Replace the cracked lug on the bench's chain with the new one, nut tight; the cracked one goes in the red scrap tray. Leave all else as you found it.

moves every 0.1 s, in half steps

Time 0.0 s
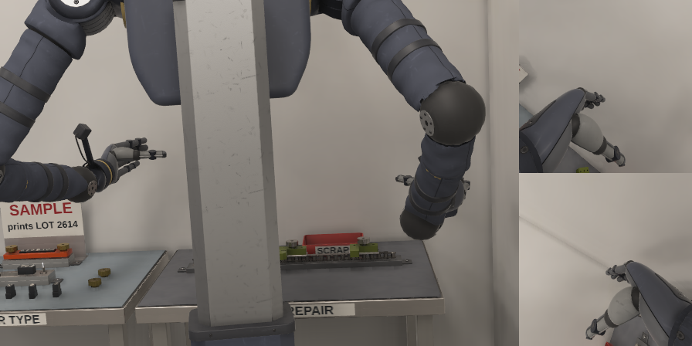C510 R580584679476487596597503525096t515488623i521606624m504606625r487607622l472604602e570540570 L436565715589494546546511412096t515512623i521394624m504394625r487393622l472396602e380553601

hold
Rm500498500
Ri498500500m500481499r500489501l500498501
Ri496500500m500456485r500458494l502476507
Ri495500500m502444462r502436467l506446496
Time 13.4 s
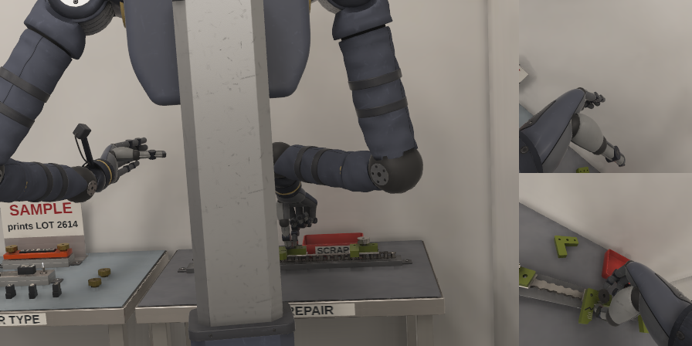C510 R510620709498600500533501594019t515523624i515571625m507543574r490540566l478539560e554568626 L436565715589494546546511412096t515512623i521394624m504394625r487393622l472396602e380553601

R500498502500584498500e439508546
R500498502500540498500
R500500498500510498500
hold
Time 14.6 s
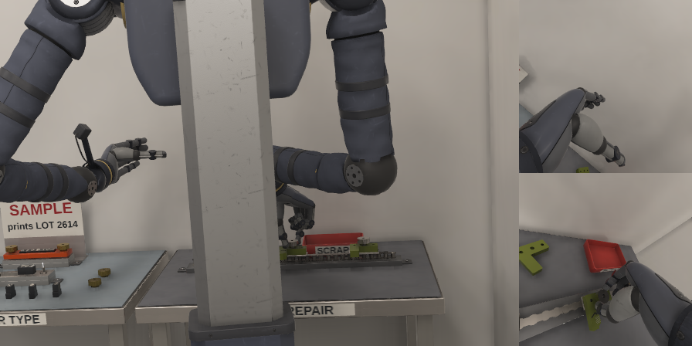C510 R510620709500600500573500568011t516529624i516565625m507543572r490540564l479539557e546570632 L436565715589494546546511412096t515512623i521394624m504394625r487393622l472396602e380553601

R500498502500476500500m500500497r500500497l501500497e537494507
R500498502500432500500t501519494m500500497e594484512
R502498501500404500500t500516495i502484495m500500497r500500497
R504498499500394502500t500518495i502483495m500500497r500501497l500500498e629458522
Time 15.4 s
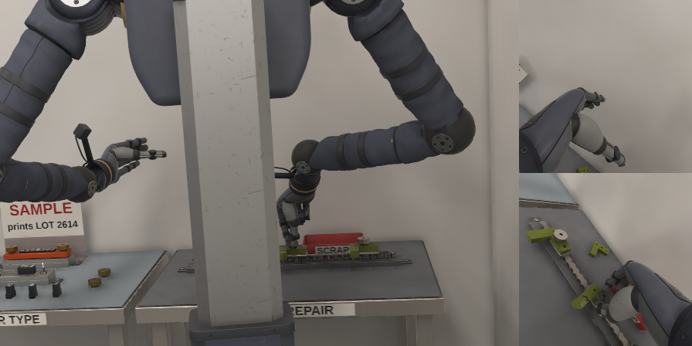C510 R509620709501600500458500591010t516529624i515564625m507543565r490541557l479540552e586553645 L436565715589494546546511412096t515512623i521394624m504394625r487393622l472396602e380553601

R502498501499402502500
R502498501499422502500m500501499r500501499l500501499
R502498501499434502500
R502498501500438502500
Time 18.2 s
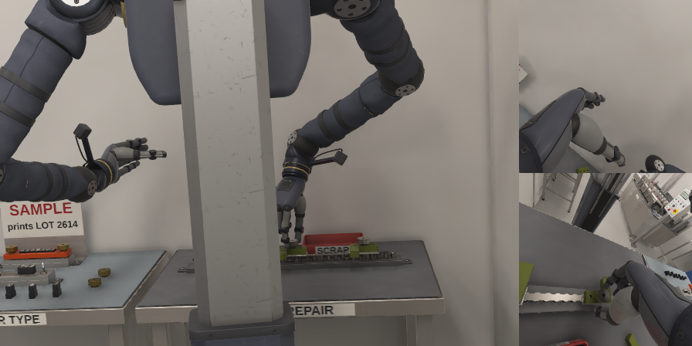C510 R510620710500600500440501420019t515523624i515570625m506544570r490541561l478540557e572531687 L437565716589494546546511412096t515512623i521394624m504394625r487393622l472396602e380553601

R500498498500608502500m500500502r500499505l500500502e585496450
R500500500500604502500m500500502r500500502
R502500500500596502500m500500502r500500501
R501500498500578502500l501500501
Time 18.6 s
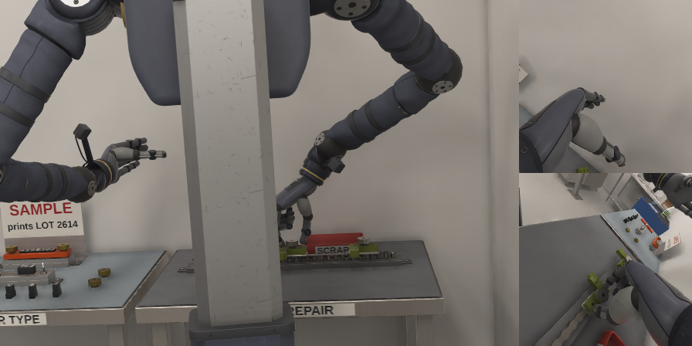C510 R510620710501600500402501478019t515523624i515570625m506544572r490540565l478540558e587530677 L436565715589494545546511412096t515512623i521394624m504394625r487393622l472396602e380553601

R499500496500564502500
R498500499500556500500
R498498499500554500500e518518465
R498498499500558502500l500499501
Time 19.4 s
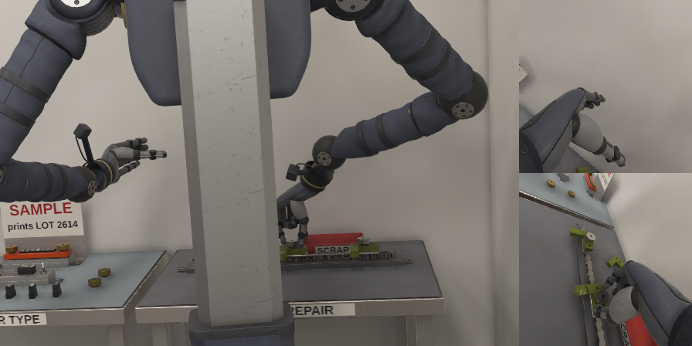C510 R510619709500600500425500566019t515523624i515570625m506544574r490540566l478539560e592543655 L437565715589494545546511412096t515512623i521394624m504394625r487393622l472396602e380553601

R500502502500606500500
R502500500501610498500e414580420
R502500500501610498500
R502500500501610498500
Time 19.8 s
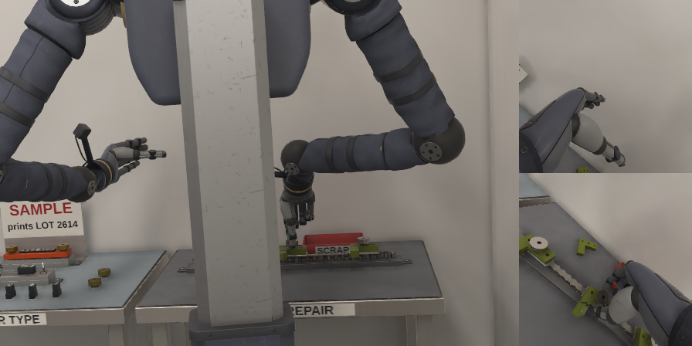C510 R510619710499600500505500600019t515523624i515570625m506544574r490540566l478539560e575561638 L436565715589494546546511412096t515512623i521394624m504394625r487393622l472396602e380553601

R502502500500610498500e372552474
R498502499498608499500
R497502497497580497500
R497502497497536497500
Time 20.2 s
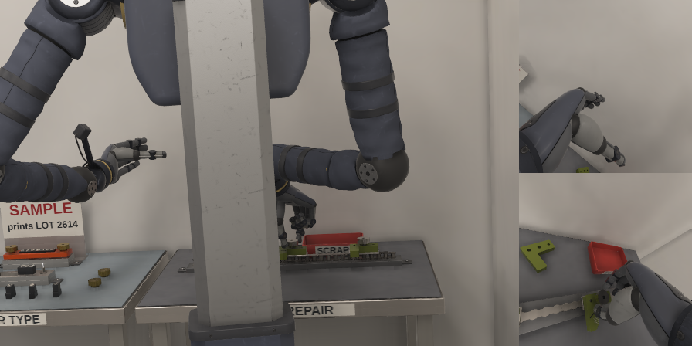C510 R510619710499600500571500570019t515523624i515570625m506544574r490540566l478539560e550569634 L436565716589494546546511412096t515512623i521394624m504394625r487393622l472396602e380553601

R500500498500508498500
Rt500501500i500499500
Rt500505500i500495500
hold
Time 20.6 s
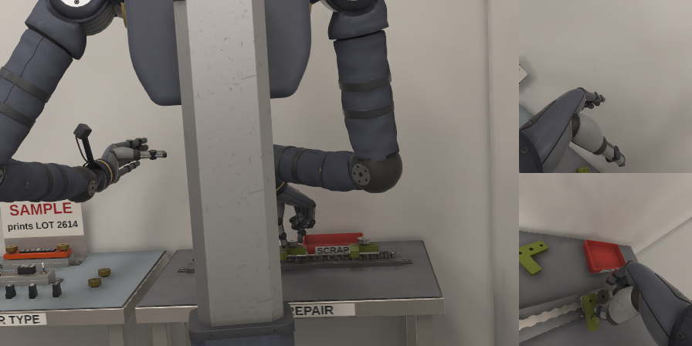C510 R510619710500600500574500568017t515524624i515569625m506544574r490540566l478539560e548569634 L437565715589494546546511412096t515512623i521394624m504394625r487393622l472396602e380553601

Rt500505500i500495500
Rt500501500i500499500
Rt501507498i501493498m500500499r500500499l501501499
Rt501514496i502486496m500500497r500500497l501500497
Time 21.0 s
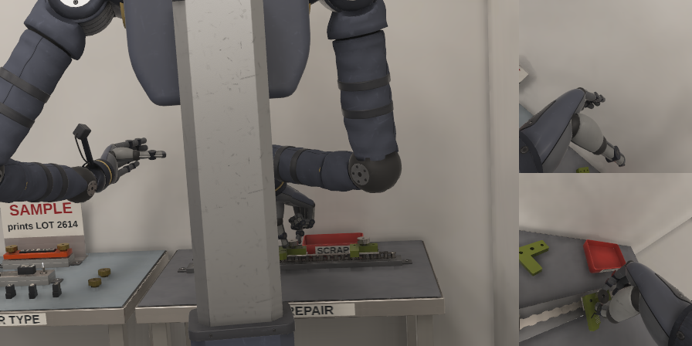C510 R510619709500600500574500568013t515527625i515566626m506544574r490540566l478539560e548569634 L436565715589494546546511412096t515512623i521394624m504394625r487393622l472396602e380553601

Rt502519494i503481494
Rm500500497r500500497l501500497
R499500502500472500500t502520494i502482494m500500497r500500497l501501497
R499500502500428500500m500500497e590482505
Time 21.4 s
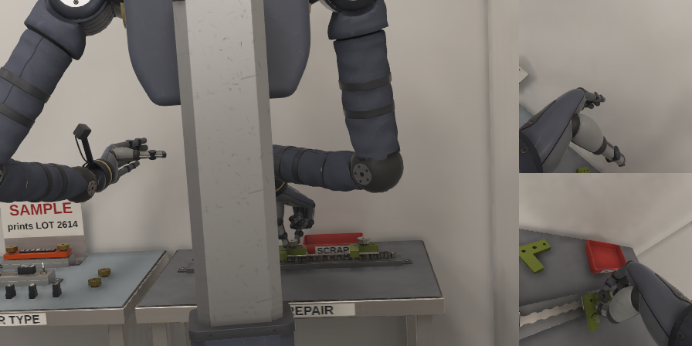C510 R510619710500600500572500570010t515529624i516564625m507544571r490540562l479539556e551569634 L436565715589494546546511412096t515512623i521394624m504394625r487393622l472396602e380553601

R500500502500400500500m500500497r500500497l500500498
R502500501500394502500m500500497r500501497l500500498
R500500500500392502500e621442538
R500500500500392500500m500500497r500501497l500501498
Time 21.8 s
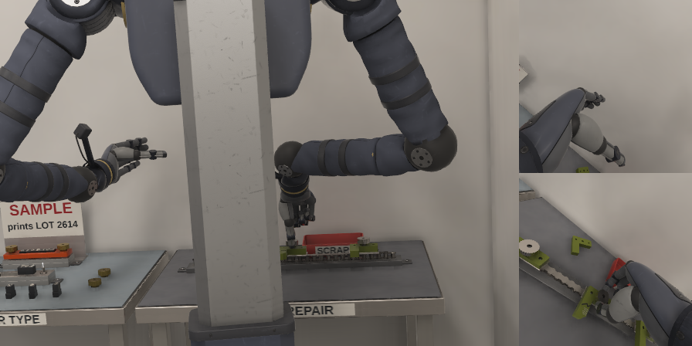C510 R510619710501600501495499600011t516528624i515564625m507544567r490541559l479540553e577560639 L437565715589494545546512412096t515512623i521394624m504394625r487393622l472396602e380553601

R498500500498392500500
R498500500499392502500m500500497r500501498
R500500500499406502500m500501498l500501499
R500500500499424502500
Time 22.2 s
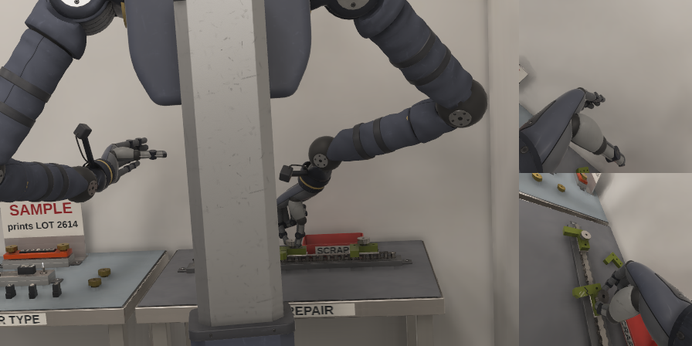C510 R510619709501600501432500573011t516528624i515564625m507544564r490541557l478541552e592543656 L437565715589494546546511412096t515512623i521394624m504394625r487393622l472396602e380553601

R500500500499434502500r500502499l500501499
R500500500498440500500
R500500502498444500500
R502500501498444500500
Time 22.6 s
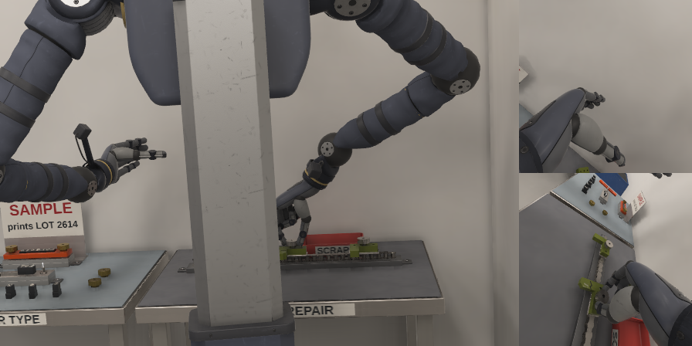C510 R510619709500600500404500527011t516529624i515564625m507545563r490543556l478542551e592529672 L436565715589494546546511412096t515512623i521394624m504394625r487393622l472396602e380553601

R502500501500444500500
R500500502500438500500
R500500502500420500500t499518494e459524518
R500500500500404500500
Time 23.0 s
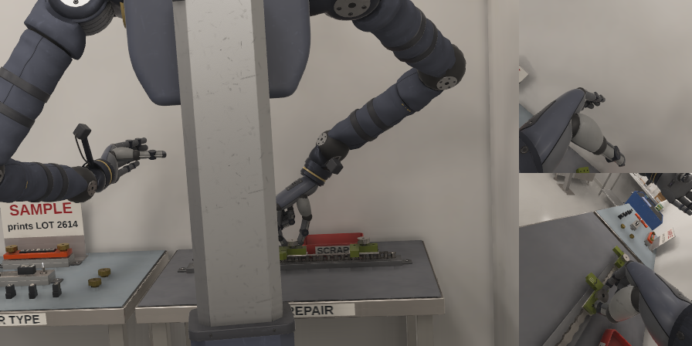C510 R510619710500600501403500477010t517529624i515565625m507545563r490543556l478542551e586530678 L436565715589494546546511412096t515512623i521394624m504394625r487393622l472396602e380553601

R500500500498396500500
R500500500498392499500
R500500500500392498500e411496555
R500500500500392498500
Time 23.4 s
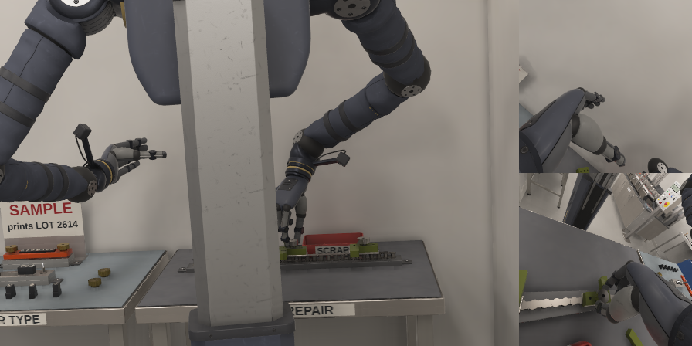C510 R510619709499600501449500414011t516529624i515565625m507545563r490543556l478542551e570531688 L436565716589494546546511412096t515512623i521394624m504394625r487393622l472396602e380553601

R500500500500392498500
R500500500501402498500t499512497i502486496
R500498502501438496500t500504499i501496499
R500500502499474496500t500499500i500501500
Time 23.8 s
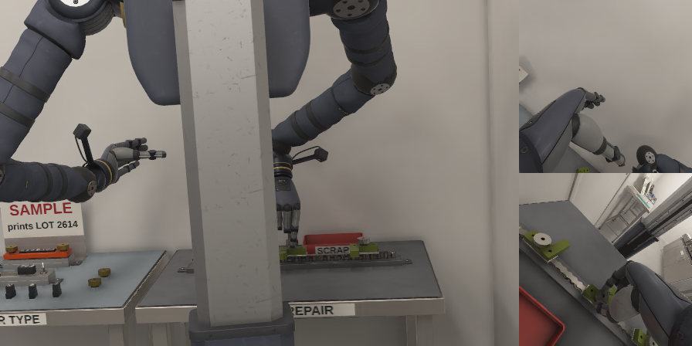C510 R510619710499600500513500401011t516529624i515565625m507545563r490543556l478542551e556530694 L436565715589494546546511412096t515512623i521394624m504394625r487393622l472396602e380553601

R500500500500492498500t500498500i500502500
R500500500t500496500i500503500
Rt500496500i500503500
Ri500503500
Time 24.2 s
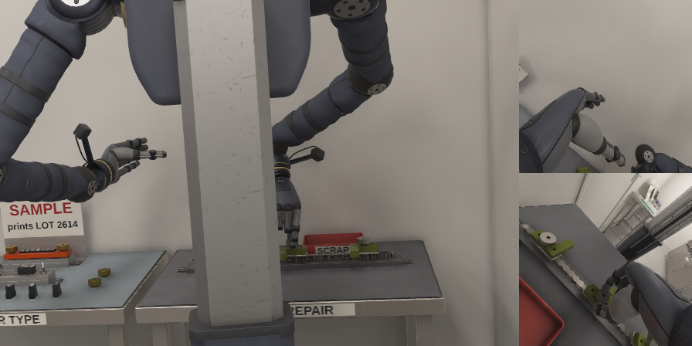C510 R510619710500600500516500401016t516526624i515569625m507545563r490543556l478542551e555530694 L437565715589494546546511412096t515512623i521394624m504394625r487393622l472396602e380553601

R500500498500510500500m500499503r500499502l500499501e505496503
R500500498500550500500t499499500m500499507r500496504l501497503e533500492
R500500500500590500500t499499500m500498507r500499505l501498505
R504500499500606500500t499499500m499499507r500499503
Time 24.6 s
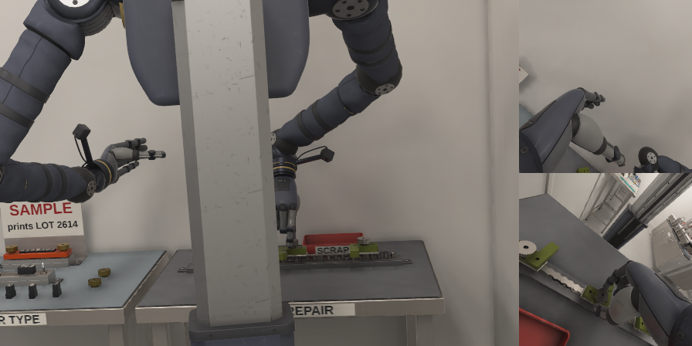C510 R509619710500600500480500402018t516524624i515571626m507544569r490540559l479539554e561531692 L436565716589494546546511412096t515512623i521394624m504394625r487393622l472396602e380553601

R504500499500608500500m499500505r499501505l500500502e588504458
R502500500500608502500m500500502l500500502
R500500500500608502500m500501502
R500498500500606502500r500500502l500500502e578492450
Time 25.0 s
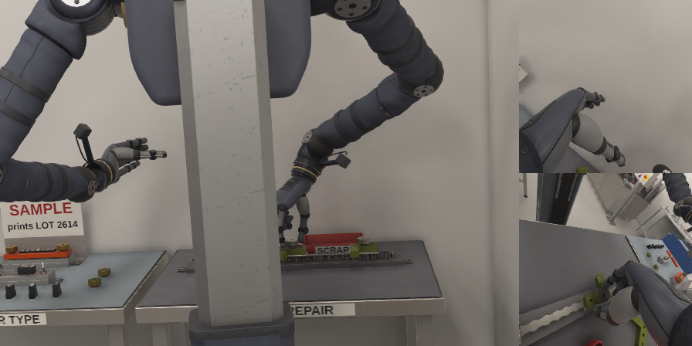C510 R510620710501600500415501447019t516523624i515571626m506543573r490541564l478539557e580532682 L437565715589494545546511412096t515512623i521394624m504394625r487393622l472396602e380553601

R500498500500600502500l500500502
R500500500500582502500m500500501
R500500498500566502500r500499501l501500502
R500500498502558500500e525498475
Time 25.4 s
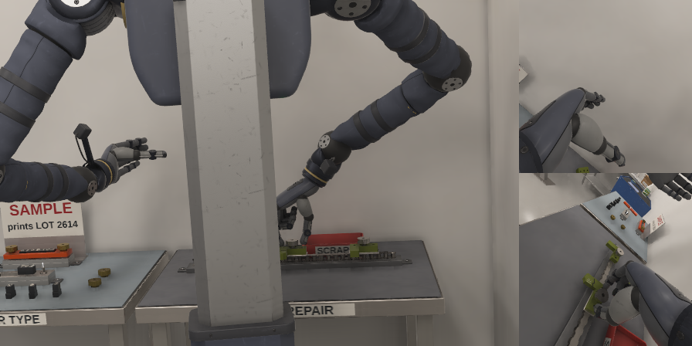C510 R510619710500600500400500503019t516523624i515571626m506544574r490541565l478539559e590529675 L437565715589494545546511412096t515512623i521394624m504394625r487393622l472396602e380553601

R500498498500556500500
R497498497500556502500
R498500499500558502500
R500500500500560500500
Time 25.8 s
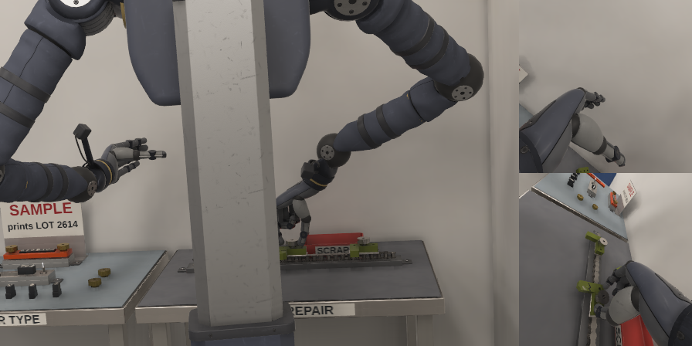C510 R509619709500600499413500549019t516523624i515571626m506543574r490540566l479539560e594535665 L436565715589494545546511412096t515512623i521394624m504394625r487393622l472396602e380553601

R500500500502570500500
R500502502501588498500
R500502502500604498500
R500500502502610500500
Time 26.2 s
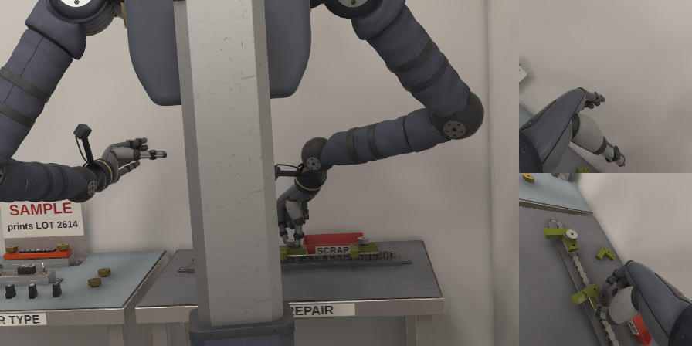C510 R509619710499600499460501592019t515523624i515571626m506543574r490540566l479539560e586552646 L437565715589494545546511412096t515512623i521394624m504394625r487393622l472396602e380553601

R502500500501610498500e399576432
R502500500500610498500
R500502500500610498500e373554469
R498502499499610496500
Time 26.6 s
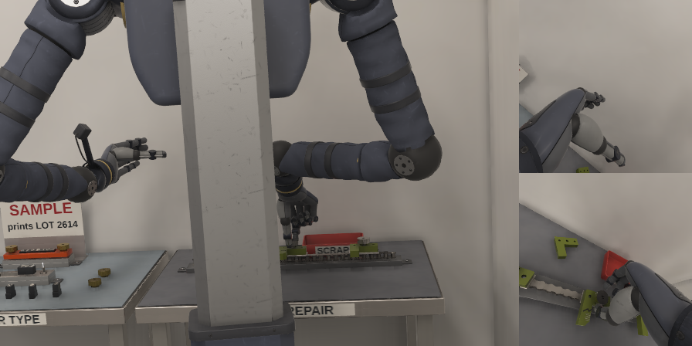C510 R510619710498600500541500591019t515523624i515571626m506543574r490540566l479539560e563566634 L436565715589494546546511412096t515512623i521394624m504394625r487393622l472396602e380553601

R497500497499588496500
R495500497500544498500
R498502499
hold
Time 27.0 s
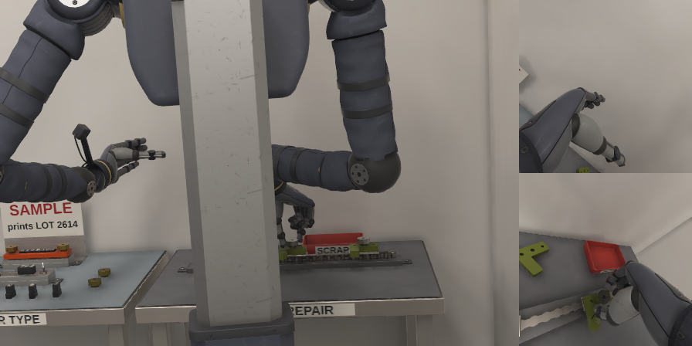C510 R510619710500600501574500567019t515523624i515571626m506543574r490540566l479539560e548569634 L436565715589494546546511412096t515512623i521394624m504394625r487393622l472396602e380553601

Rt500504500i500494500
hold
Rt500504500i500494500
Rt499504500i500496500
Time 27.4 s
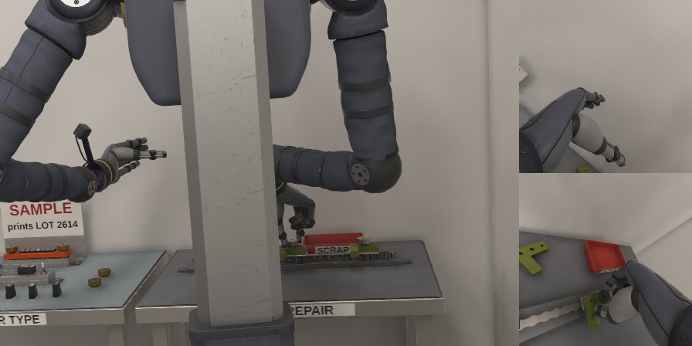C510 R510619710500600501574500568014t515526624i515566626m506543574r490540566l479539560e548569634 L436565715589494546546511412096t515512623i521394624m504394625r487393622l472396602e380553601

Rt500504500i500498500
Rt500502500i500495499
Rt501509498i502488497m500500498r500500498l500500498
Rt502516495i503481494m500500497r500500497
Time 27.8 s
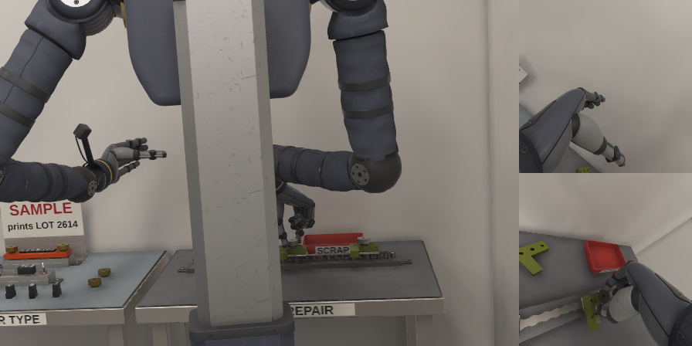C510 R510619710500600501574500568012t515527625i515565626m506543574r490540566l479539560e548569634 L437565715589494546546511412096t515512623i521394624m504394625r487393622l472396602e380553601

R500500500500480500500m500500497l501500497
R500500500500436500500t501517495m500500497r500500497l501501497e579486503
R500500500500404500500t501515496m500500497r500500497
R502500500500394500500m500500497l500500498e625456523
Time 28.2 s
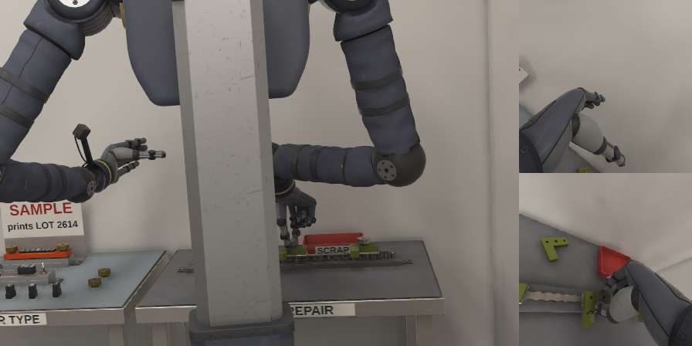C510 R510619710500600500548499587010t515528624i515564626m506544570r490540562l479540556e562566635 L436565715589494546546511412096t515512623i521394624m504394625r487393622l472396602e380553601

R500500500498392500500i503484495m500500497r500500497l500500498
R500500500498392500500t500514496i502485495m500500497l500500498
R500500500499392502500i502486496m500500497r500501497l500501498e597422567
R500500498499392502500t500513497m500500497l500501498
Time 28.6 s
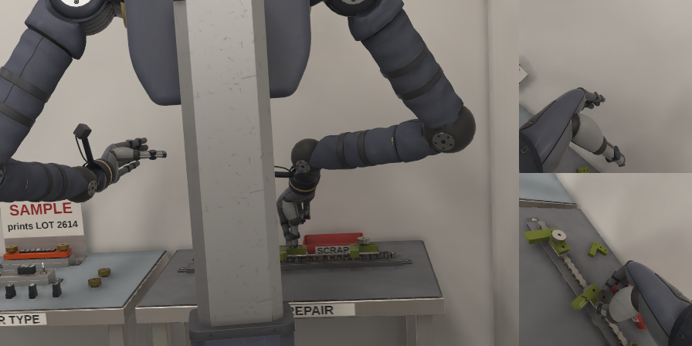C510 R509619710501600500459500591011t515528624i515564625m507544566r490540559l478540553e586552646 L436565715589494546546511412096t515512623i521394624m504394625r487393622l472396602e380553601

R502500500499402502500m500500497r500501498l500501498
R502500501499422502500m500501498r500501498
R502500501499434502500t501512497i502487496m500501498l500501499
R502500500500438502500t500511497i502488497r500501499
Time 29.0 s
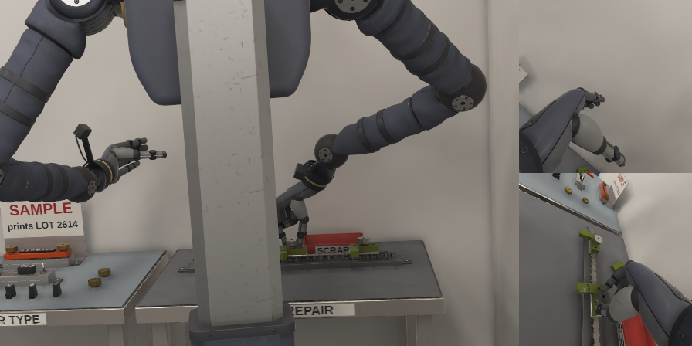C510 R509619709500600500413500549011t516528624i515564626m507544563r490542556l478541551e593536664 L437565715589494546546511412096t515512623i521394624m504394625r487393622l472396602e380553601

R502500501500442500500t500510497i502489497r500502499
R503500503498444499500
R503500503498442500500t500509498i502489497
R502500501500438500500
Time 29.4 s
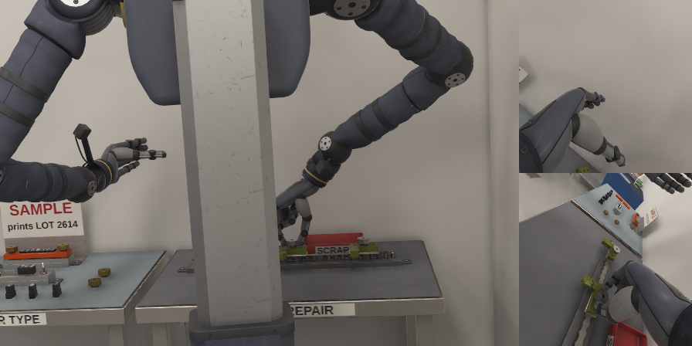C510 R510619709500600500400500508011t516528624i515565626m507545563r490543556l478542551e590527676 L436565715589494546546511412096t515512623i521394624m504394625r487393622l472396602e380553601

R500500502500422500500t499511497i502486496e462522520
R500500502500404500500
R500500502498396500500
R500500502498392499500
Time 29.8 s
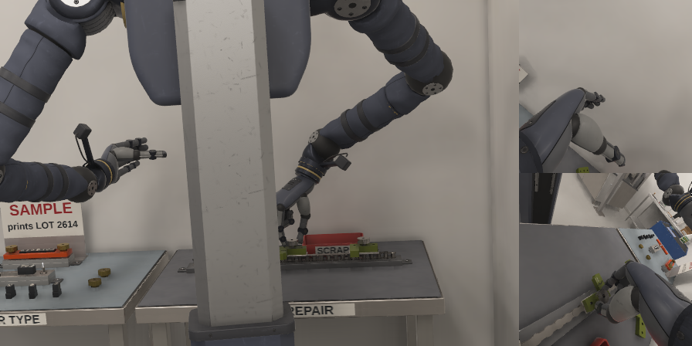C510 R510619709500600501412500452011t516529624i515565626m507545563r490543556l478542551e580531682 L437565715589494546546511412096t515512623i521394624m504394625r487393622l472396602e380553601

R499500502500392498500e411498555
R499500502500392498500
R500498502500390498500
R499498502500398498500t499508498i501490497e419488532
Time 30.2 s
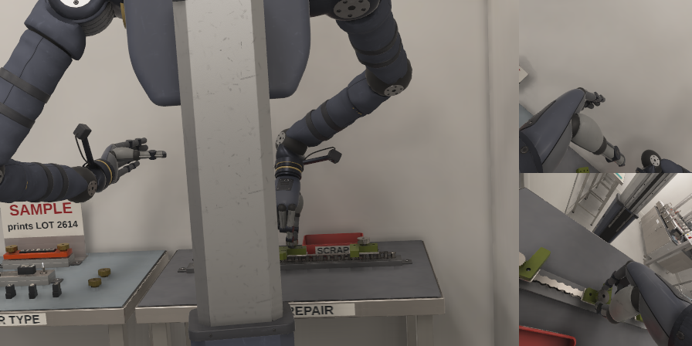C510 R510619709499600500485500401011t516528624i515565626m507545563r490543556l478542551e562531692 L436565715589494546546511412096t515512623i521394624m504394625r487393622l472396602e380553601

R499500502500434498500t500503499i500496499
R499500502500472498500t500499500i500501500
Rt500498500i500502500
Rt500497500i501503500
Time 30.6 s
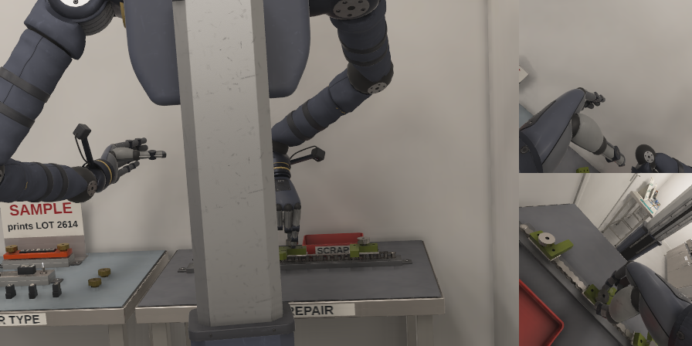C510 R510619709500600500515500401014t516527624i515567626m507545563r490543556l478542551e555529695 L436565715589494546546511412096t515512623i521394624m504394625r487393622l472396602e380553601

R500500500502498500500t500496500i501504500
Rt499496500i500505499m500499505r500498504l501498502
R500498500t499498500i499503499m500499506l500499503
R500498500500508500500m500501507r500498507l501498506
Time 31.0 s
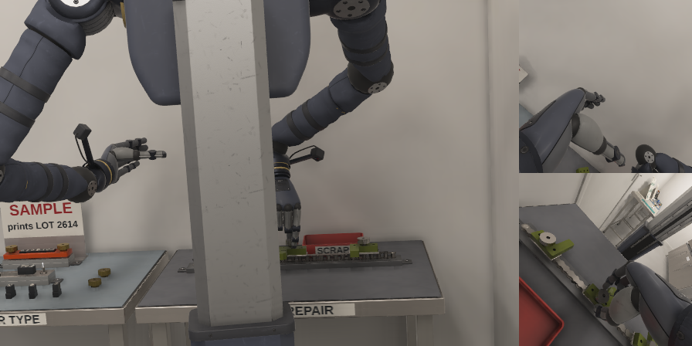C510 R510619710500600501516501401019t516523624i515571625m507544566r490542558l478540553e555529695 L436565715589494546546511412096t515512623i521394624m504394625r487393622l472396602e380553601

R500500500500546500500i500499500m500500506r500500504l500499503
R500502500498586500500m500500505r500500503l501498503
R502500500498604500500m499500502r500500502l501499503e578508466
R504500499500608500500m499500502
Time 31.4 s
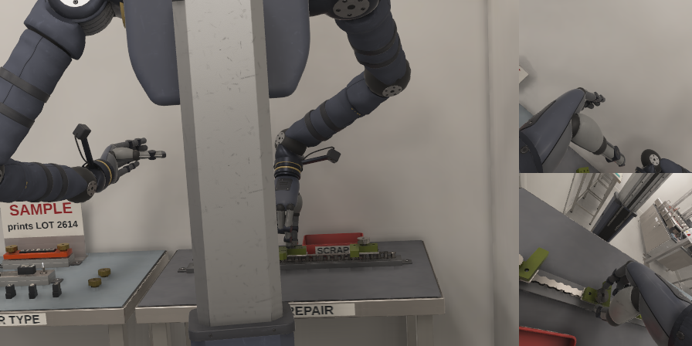C510 R510619710500600500463500407019t515523624i515571625m507544572r490541563l479539557e565531690 L436565716589494546546511412096t515512623i521394624m504394625r487393622l472396602e380553601

R502500500500610502500r500500502e591500453
R500500498500610502500r500500502l500501501
R500498500500604502500m500500501
R500498500500600500500r500499501
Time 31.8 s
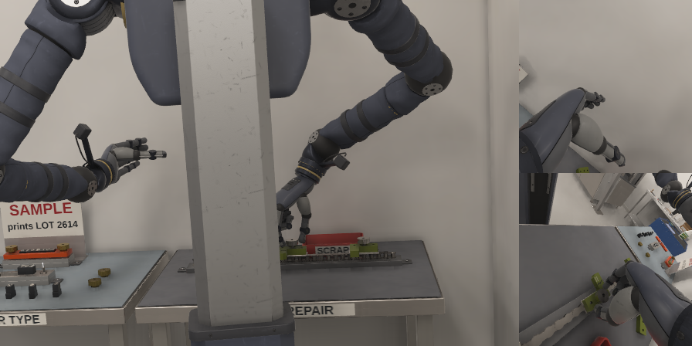C510 R510619710501600500411501455019t515523624i515571625m506544573r490541565l479539559e584531680 L437565715589494545546511412096t515512623i521394624m504394625r487393622l472396602e380553601

R500500500502586500500e548484470
R500500498502568501500
R500498498500558502500e525498475
R499500496500556502500
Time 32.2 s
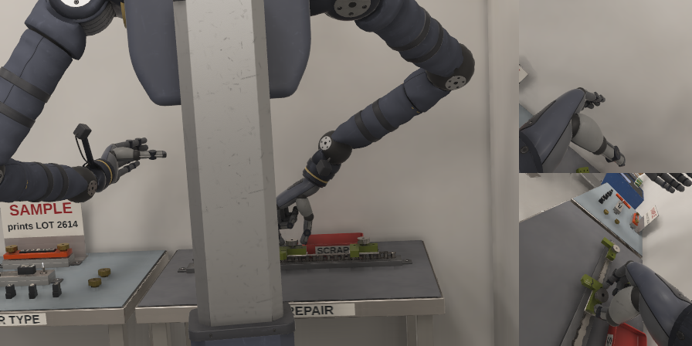C510 R510619710501600500402501518019t515523624i515571625m506544574r490540566l479539559e592529674 L436565715589494546546511412096t515512623i521394624m504394625r487393622l472396602e380553601

R498500499500558502500
R498498499500560502500
R500500500500560500500
R500502502502570500500
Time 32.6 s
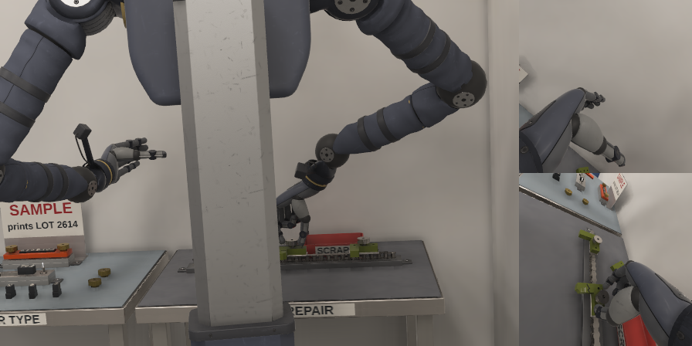C510 R510619709500600499419500559019t515523624i515571625m506544574r490540566l479539559e594538661 L437565715589494545546511412096t515512623i521394624m504394625r487393622l472396602e380553601

R500502502501588498500
R502500500500604498500
R502500500502610500500
R500500500501610498500e397576435
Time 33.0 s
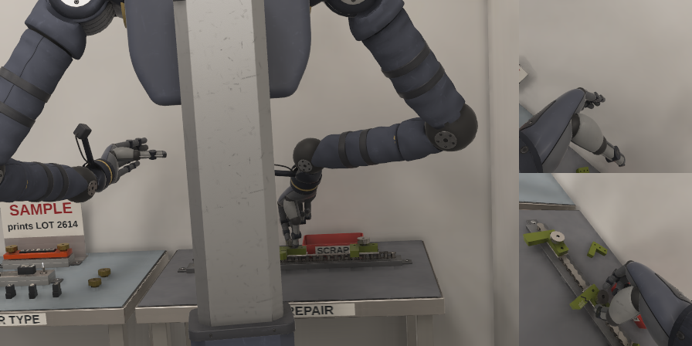C510 R510619710499600500480500598019t515523624i515571625m506544574r490540566l479539559e582556641 L437565715589494545546511412096t515512623i521394624m504394625r487393622l472396602e380553601

R500500500500610498500
R500502500500610498500
R500504498500610498500e367542487
R497502497499588496500
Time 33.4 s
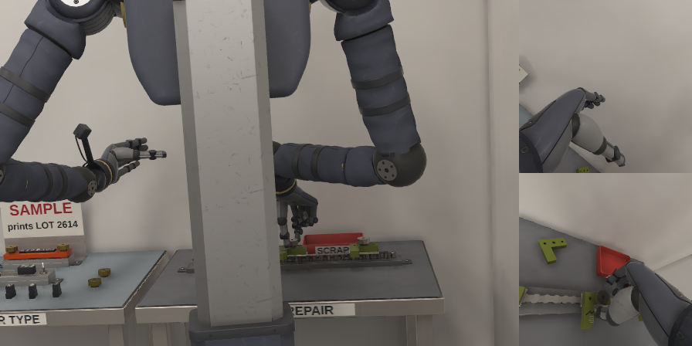C510 R510619710499600501559500581019t515523624i515571625m506544574r490540566l479539560e556568634 L436565715589494546546511412096t515512623i521394624m504394625r487393622l472396602e380553601

R495500497497544497500
R498500499
hold
Rt500504500i500496500
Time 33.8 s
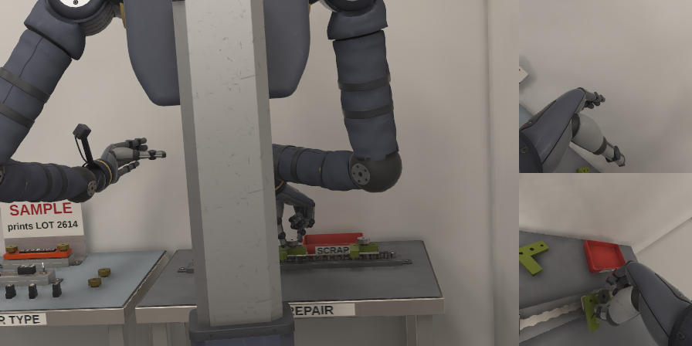C510 R510619710500600500574500568019t515523624i515571625m506544574r490540566l479539559e548569634 L436565715589494546546511412096t515512623i521394624m504394625r487393622l472396602e380553601

R500500500500500500500
Ri500496500
Rt500500501i500496500
Rt500498500i500496500
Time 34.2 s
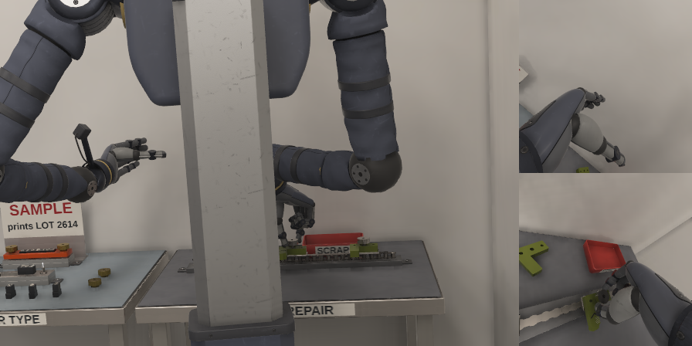C510 R510619710500600500574500568014t515526624i516567625m506544574r490540566l479539559e548569634 L436565715589494546546511412096t515512623i521394624m504394625r487393622l472396602e380553601

Rt500504499i500496499
Rt501513497i501489497m500500498r500500498l500500498
Rt501518495i502485495m500500497r500500497
R498500500500480500500i502485495l501500497
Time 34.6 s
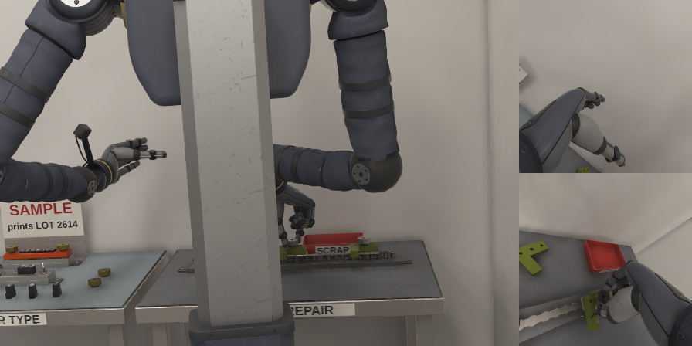C510 R510619710500600500574500568011t515528624i516565625m506544572r491540564l479539558e548569635 L436565715589494546546511412096t515512623i521394624m504394625r487393622l472396602e380553601

R500500500500436500500t501517495i502484495m500500497r500500497
R502498500500404500500t501513497i502486496m500500497r500500497l501500498e617470508
R502498500500394502500t501515496i502485495m500500497l500500498
R502500501500392502500t501517495i503483494m500500497r500500497l500500498
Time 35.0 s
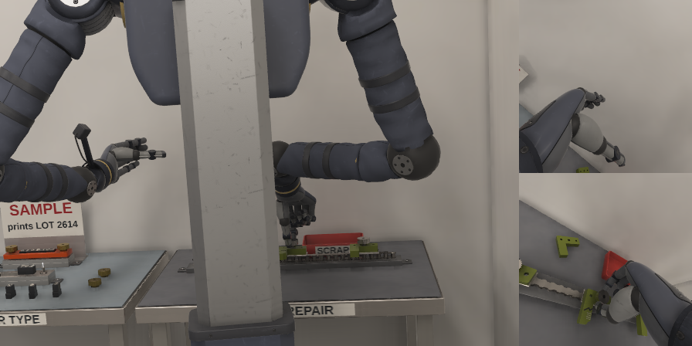C510 R510619710500600500520500598011t516528624i515564625m506544569r491540561l479539555e569563636 L436565715589494546546511412096t515512623i521394624m504394625r487393622l472396602e380553601

R502500500500392500500t500519494i503482494m500500497l500500498e611432551
R500500500500392500500i503483494m500500497r499500497l500500498
R500500500499392502500m500500497r499501498l500501498
R502498501499402502500
